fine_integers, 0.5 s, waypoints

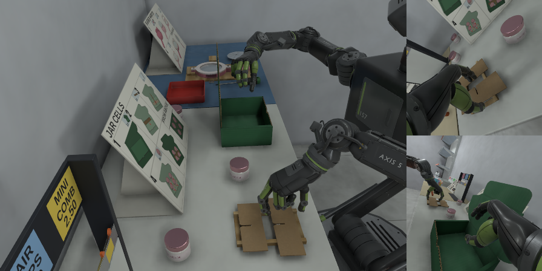R 413 -249 976, 23 61 -76, 64 49 59, 49, tips 15 15 124, 24 79 125, 6 79 125, -10 40 66, -21 39 60. L 478 208 869, 3 13 -99, -98 22 0, 65, tips 15 -7 124, 24 -86 125, 6 -87 125, -10 -40 66, -21 -39 59. Base. Camera 750 700 1453, -15 -82 -56, -97 22 -7
41318,-24932,97589,-11406,-26853,-10836,4924,1493,1476,12439,2383,7909,12547,595,7889,12540,-963,4009,6646,-2147,3902,5999,47849,20781,86907,-18960,23723,1245,6486,1519,-690,12438,2376,-8632,12545,584,-8721,12538,-961,-3999,6560,-2104,-3881,5917,0,0,0

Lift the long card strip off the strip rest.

45471,-5961,102178,-5032,-29407,-11043,4944,1506,1450,12441,2381,7929,12549,595,7908,12545,-975,4027,6623,-2134,3902,6006,47928,20736,86817,-18980,23702,1239,6536,1513,-631,12433,2376,-8650,12545,587,-8703,12535,-974,-4022,6620,-2087,-3877,5908,18,13,3
